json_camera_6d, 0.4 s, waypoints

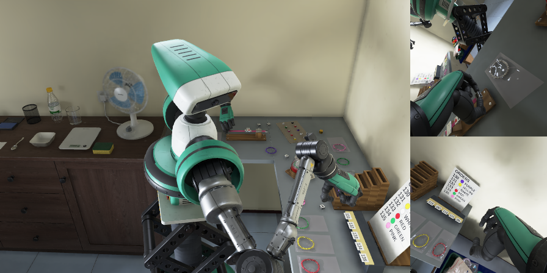R 385 192 999, 4 84 54, 100 1 -8, 17, tips 17 24 106, 17 69 108, 6 43 74, -10 40 66, -21 39 60. L 123 -27 1884, 29 84 47, 18 -53 83, 5, tips 18 -31 107, 18 -60 108, 7 -44 67, -10 -41 60, -21 -40 54. Base. Camera 1022, -3 -85 -53
{"right": {"position": [0.385, 0.192, 0.999], "rotation": [0.068, -0.537, 0.841, 0.997, 0.006, -0.078], "gripper": 0.017, "thumb": [0.017, 0.024, 0.106], "index": [0.017, 0.069, 0.108], "middle": [0.006, 0.043, 0.074], "ring": [-0.010, 0.040, 0.066], "little": [-0.021, 0.039, 0.060]}, "left": {"position": [0.123, -0.027, 1.884], "rotation": [-0.941, 0.155, 0.300, 0.177, -0.527, 0.831], "gripper": 0.005, "thumb": [0.018, -0.031, 0.107], "index": [0.018, -0.060, 0.108], "middle": [0.007, -0.044, 0.067], "ring": [-0.010, -0.041, 0.060], "little": [-0.021, -0.040, 0.054]}, "base": [0.000, 0.000, 0.000]}

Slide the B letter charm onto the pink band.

{"right": {"position": [0.385, 0.192, 0.999], "rotation": [0.068, -0.537, 0.841, 0.997, 0.006, -0.078], "gripper": 0.017, "thumb": [0.017, 0.024, 0.106], "index": [0.017, 0.069, 0.108], "middle": [0.006, 0.044, 0.074], "ring": [-0.010, 0.040, 0.066], "little": [-0.021, 0.039, 0.059]}, "left": {"position": [0.125, -0.027, 1.884], "rotation": [-0.938, 0.164, 0.305, 0.177, -0.529, 0.830], "gripper": 0.003, "thumb": [0.018, -0.032, 0.106], "index": [0.019, -0.057, 0.107], "middle": [0.007, -0.044, 0.067], "ring": [-0.010, -0.041, 0.060], "little": [-0.021, -0.040, 0.055]}, "base": [0.000, 0.000, 0.000]}
